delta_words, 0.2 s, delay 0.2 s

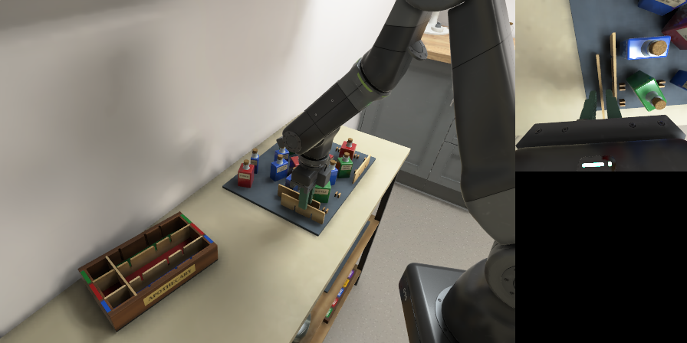R 145 580 638, 0 100 0, 58 0 82, 16. Base. Camera 638, 2 61 79, 100 -4 0

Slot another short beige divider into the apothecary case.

R right 1 down 4 near 1 tipaway 0 B500500500
